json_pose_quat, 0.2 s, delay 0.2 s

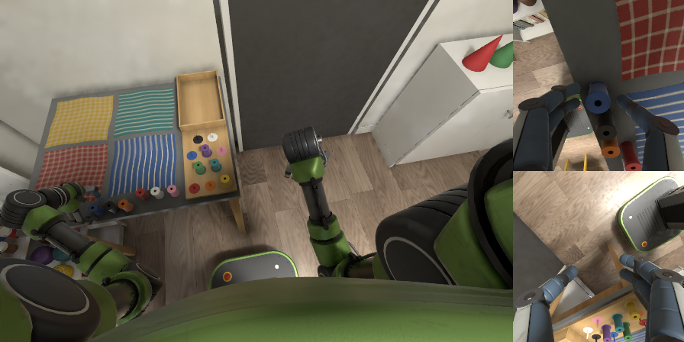R 418 -201 134, 0 0 -100, -87 50 0, 60, tips 0 -39 145, 12 38 146, -12 38 146. L 428 502 34, 0 0 -100, 94 -34 0, 52, tips 0 35 145, 12 -34 147, -12 -34 146. Base. Camera 93 -10 808, 43 -8 -90, -18 -98 0
{"right": {"position": [0.418, -0.201, 0.134], "rotation": [0.001, 0.501, -0.866, 0.002], "gripper": 0.060, "thumb": [0.000, -0.039, 0.145], "index": [0.012, 0.038, 0.146], "middle": [-0.012, 0.038, 0.146]}, "left": {"position": [0.428, 0.502, 0.034], "rotation": [0.001, 0.820, 0.573, -0.002], "gripper": 0.052, "thumb": [0.000, 0.035, 0.145], "index": [0.012, -0.034, 0.147], "middle": [-0.012, -0.034, 0.146]}, "base": [0.000, 0.000, 0.000]}

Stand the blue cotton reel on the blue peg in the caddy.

{"right": {"rotation": [0.001, 0.501, -0.866, 0.001], "gripper": 0.061, "thumb": [0.000, -0.040, 0.145], "index": [0.012, 0.039, 0.146], "middle": [-0.012, 0.039, 0.146]}, "left": {"position": [0.428, 0.501, 0.034], "gripper": 0.038, "thumb": [0.000, 0.027, 0.145], "index": [0.012, -0.027, 0.146], "middle": [-0.012, -0.027, 0.146]}}
